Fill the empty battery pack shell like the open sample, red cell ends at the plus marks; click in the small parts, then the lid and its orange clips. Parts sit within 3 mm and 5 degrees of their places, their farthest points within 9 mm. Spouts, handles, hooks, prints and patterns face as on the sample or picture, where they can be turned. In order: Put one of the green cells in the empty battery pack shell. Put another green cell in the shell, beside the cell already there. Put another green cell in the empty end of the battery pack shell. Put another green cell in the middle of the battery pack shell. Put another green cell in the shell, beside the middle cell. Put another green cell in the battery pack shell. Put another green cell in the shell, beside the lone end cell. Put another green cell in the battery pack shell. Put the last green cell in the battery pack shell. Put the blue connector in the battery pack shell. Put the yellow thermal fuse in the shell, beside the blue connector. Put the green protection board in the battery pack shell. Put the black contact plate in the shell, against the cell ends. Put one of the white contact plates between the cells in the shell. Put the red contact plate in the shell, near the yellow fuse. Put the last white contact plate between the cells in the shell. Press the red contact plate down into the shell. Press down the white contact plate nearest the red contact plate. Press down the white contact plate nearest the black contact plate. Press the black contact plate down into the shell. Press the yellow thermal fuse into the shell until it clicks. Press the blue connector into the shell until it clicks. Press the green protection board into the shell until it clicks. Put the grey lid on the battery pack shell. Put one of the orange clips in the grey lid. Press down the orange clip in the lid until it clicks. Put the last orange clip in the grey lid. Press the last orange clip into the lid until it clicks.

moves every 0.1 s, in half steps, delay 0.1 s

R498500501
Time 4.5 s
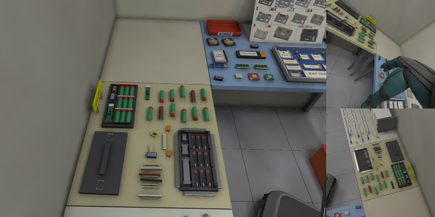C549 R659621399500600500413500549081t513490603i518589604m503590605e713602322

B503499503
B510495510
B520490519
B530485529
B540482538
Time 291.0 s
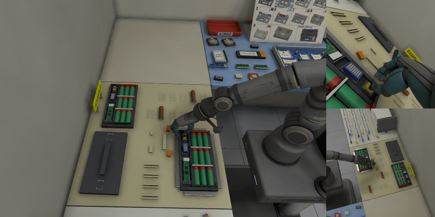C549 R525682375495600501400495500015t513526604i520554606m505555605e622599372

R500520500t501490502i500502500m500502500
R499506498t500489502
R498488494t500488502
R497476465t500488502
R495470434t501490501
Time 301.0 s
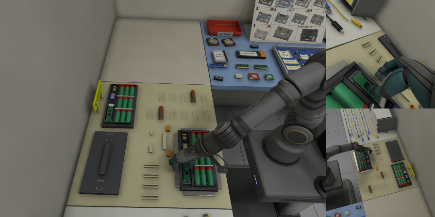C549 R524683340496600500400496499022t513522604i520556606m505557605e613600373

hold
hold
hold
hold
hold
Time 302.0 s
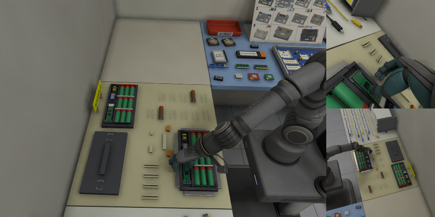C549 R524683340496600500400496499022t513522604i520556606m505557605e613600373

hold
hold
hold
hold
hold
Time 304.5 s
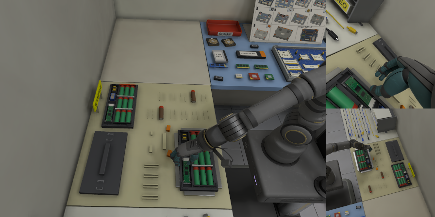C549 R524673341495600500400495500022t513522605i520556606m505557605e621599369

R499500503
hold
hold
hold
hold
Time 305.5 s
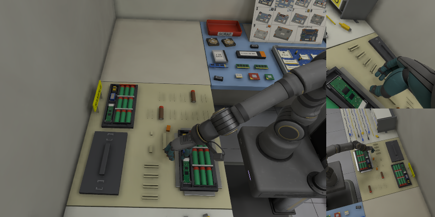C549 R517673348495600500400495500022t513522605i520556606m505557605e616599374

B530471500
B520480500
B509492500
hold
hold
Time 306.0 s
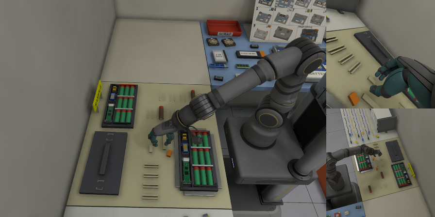C549 R506674358495600500400495500022t513522605i520556606m505557605e603599386

hold
hold
hold
hold
hold
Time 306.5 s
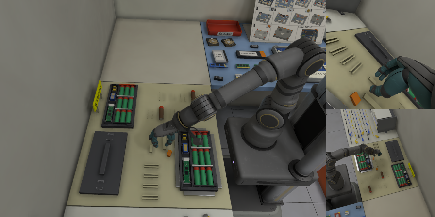C549 R506673358495600500400495500022t513522605i520556606m505557605e604599385

hold
hold
hold
hold
hold
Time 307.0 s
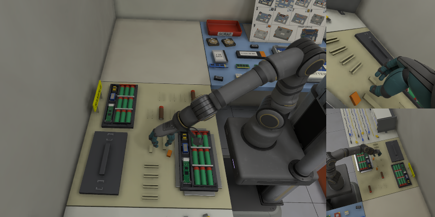C549 R506673358495600500400495500022t513522605i520556606m505557605e604599385

hold
hold
hold
hold
hold
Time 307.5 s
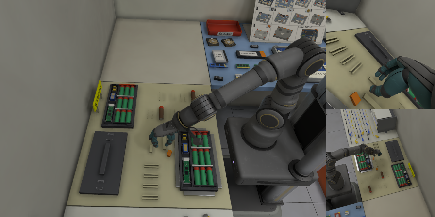C549 R506674358495600500400495500022t513522605i520556606m505557605e604599385

hold
hold
hold
R496500501
R485500499t500496500i500505500m500504500
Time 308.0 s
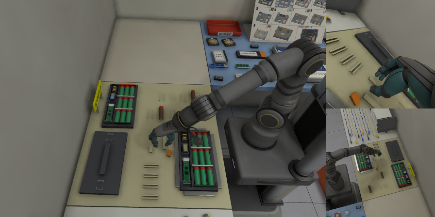C549 R506674358495600500400495500022t513522605i520556606m505557605e604599385

R467500496
R440500490499500498500
R415500484
R388502478499502496500
R368504476499502496500
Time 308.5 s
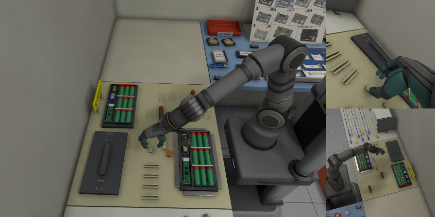C549 R496673356496600500400496500030t513518605i520561606m506560605e593601391

R357506475501502496500
R357508475501502496500
R369508478
R386508481499502498500
R417512485
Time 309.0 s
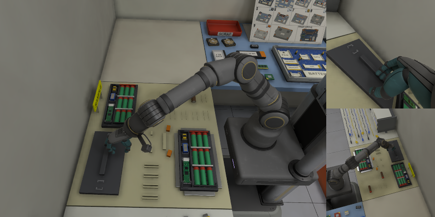C549 R467675350500600500400500502030t513518605i520561606m506560605e561620392

R447516492
R473514496
hold
R497500499500500500500
R500498500
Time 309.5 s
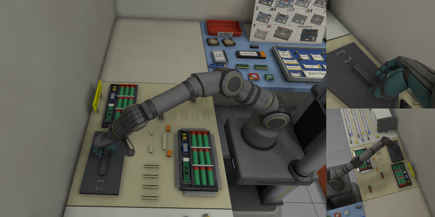C549 R460677349500600500400500502030t513518605i520561606m506560605e556627388

hold
hold
hold
hold
hold
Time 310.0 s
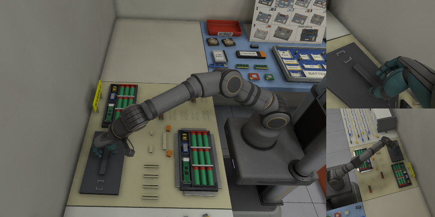C549 R460677349500600500400500502030t513518605i520561606m506560605e555627388

hold
hold
R492512501
R485524499
R484534497
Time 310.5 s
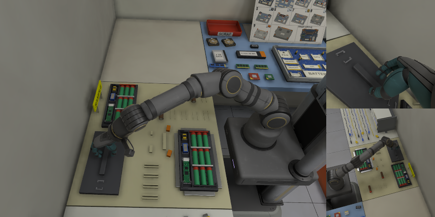C549 R459678349500600500400500502030t513518605i520561606m506560605e555628388

R491536497
R497524499
hold
hold
hold
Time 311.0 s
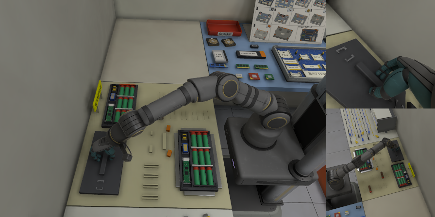C549 R458683348500600500400500502030t513518605i520561606m506560605e553631387

hold
hold
hold
hold
hold
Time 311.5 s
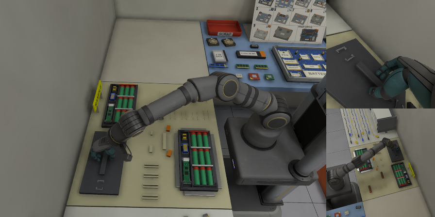C549 R458683348500600500400500502030t513518605i520561606m506560605e553631387

hold
hold
hold
hold
Rt500503500i500497500m500499500
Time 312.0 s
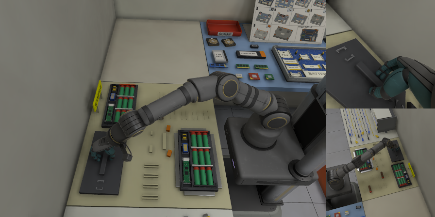C549 R458683348500600500400500502030t513518605i520561606m506560605e553631387

Rt500507500i500493500m500495500
hold
Rt500506500i500493500m500495500
Rt500505500i500493500m500495500
Rt500505500i500493500m500495500
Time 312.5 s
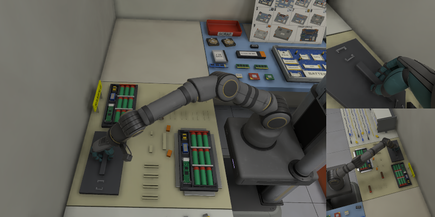C549 R458683348500600500400500502017t513525605i520554606m506555605e553631387

R501498502t499500500i500499499m500495500
Rt500504499i499495499m500499500
Rt501512496i499492497m500497498
Rt502520493i498489496m499494496
R498498501t502523491i498487495m499491495
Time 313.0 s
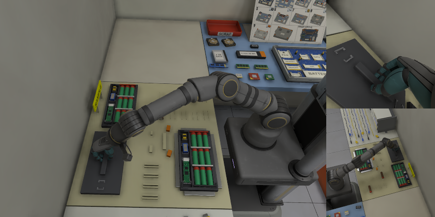C549 R458683349500600500400500502014t513525605i520551606m506552605e554631387

R500486500m499491496
R500468500
R518444503t503521492e516476511
R543426503e533450523
R584434506e563416538
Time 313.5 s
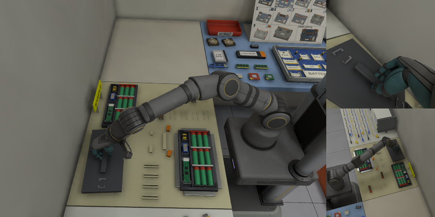C549 R459678349500600500400500502013t512526604i521551606m505552605e554630387

R622456506e596394542
R650480510500500500500e621390536
R664494511
R670500512500498500500
R671502513
